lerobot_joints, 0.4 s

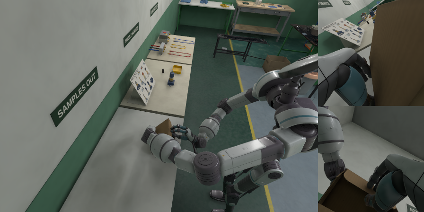R joints 35 30 -72 99 -102 -72 118, 625 9 142, 99 12 1, -1 0 100, 17, tips 21 41 152, 30 77 154, 6 80 155. L joints 87 30 -101 70 129 -36 -63, 780 22 48, 4 -17 -99, -23 96 -17, 50, tips 21 -23 153, 30 -93 154, 6 -93 154. Torso joints 553. Base. Camera 603 927 1166, 11 -75 -65, -98 -19 6
{"right_j1.pos": 35.4, "right_j2.pos": 30.0, "right_j3.pos": -71.9, "right_j4.pos": 99.3, "right_j5.pos": -101.7, "right_j6.pos": -71.7, "right_j7.pos": 118.1, "right_grip.pos": 14, "right_thumb_x.pos": 21.5, "right_thumb_y.pos": 41.2, "right_thumb_z.pos": 152.1, "right_index_x.pos": 29.6, "right_index_y.pos": 77.4, "right_index_z.pos": 154.0, "right_middle_x.pos": 5.8, "right_middle_y.pos": 79.8, "right_middle_z.pos": 154.6, "left_j1.pos": 86.8, "left_j2.pos": 30.3, "left_j3.pos": -101.1, "left_j4.pos": 69.9, "left_j5.pos": 128.9, "left_j6.pos": -36.5, "left_j7.pos": -63.4, "left_grip.pos": 42, "left_thumb_x.pos": 21.4, "left_thumb_y.pos": -22.5, "left_thumb_z.pos": 153.2, "left_index_x.pos": 30.4, "left_index_y.pos": -92.6, "left_index_z.pos": 153.8, "left_middle_x.pos": 6.0, "left_middle_y.pos": -93.0, "left_middle_z.pos": 154.3, "t1.pos": 552.9, "forward.pos": 0.0, "left.pos": 0.0, "turn_left.pos": 0.0}

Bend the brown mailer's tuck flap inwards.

{"right_j1.pos": 35.4, "right_j2.pos": 29.3, "right_j3.pos": -72.0, "right_j4.pos": 97.2, "right_j5.pos": -101.9, "right_j6.pos": -71.9, "right_j7.pos": 119.5, "right_grip.pos": 28, "right_thumb_x.pos": 21.7, "right_thumb_y.pos": 31.1, "right_thumb_z.pos": 153.4, "right_index_x.pos": 30.2, "right_index_y.pos": 85.9, "right_index_z.pos": 153.6, "right_middle_x.pos": 6.3, "right_middle_y.pos": 85.5, "right_middle_z.pos": 153.2, "left_j1.pos": 87.0, "left_j2.pos": 30.4, "left_j3.pos": -101.4, "left_j4.pos": 70.4, "left_j5.pos": 128.7, "left_j6.pos": -35.9, "left_j7.pos": -62.9, "left_grip.pos": 43, "left_thumb_x.pos": 24.7, "left_thumb_y.pos": -22.2, "left_thumb_z.pos": 153.8, "left_index_x.pos": 30.5, "left_index_y.pos": -93.6, "left_index_z.pos": 154.7, "left_middle_x.pos": 5.8, "left_middle_y.pos": -92.6, "left_middle_z.pos": 154.3, "t1.pos": 552.8, "forward.pos": 0.0, "left.pos": -0.1, "turn_left.pos": 0.0}
